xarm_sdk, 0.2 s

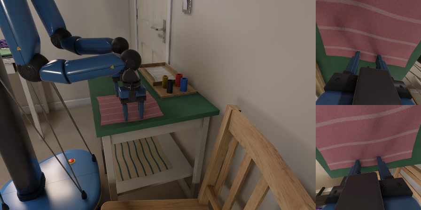R 409 -299 814, 0 -1 -100, 100 -2 0, 50. L 413 -78 814, 0 0 -100, -100 3 0, 50. Base. Camera 258 -992 1251, 30 82 -48, 94 -33 1
right.set_servo_cartesian([408.6, -299.1, 813.8, 179.9, 0.5, 88.6])
right.set_gripper_position(451)
left.set_servo_cartesian([413.3, -78.2, 813.7, -180.0, -0.1, -91.7])
left.set_gripper_position(450)
base.move(0.0, 0.0, 0.0)

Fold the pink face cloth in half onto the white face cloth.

right.set_servo_cartesian([408.7, -299.1, 812.5, 179.9, 0.5, 88.6])
right.set_gripper_position(361)
left.set_servo_cartesian([412.4, -77.9, 811.4, -180.0, -0.1, -91.2])
left.set_gripper_position(359)
base.move(0.0, 0.1, 0.0)
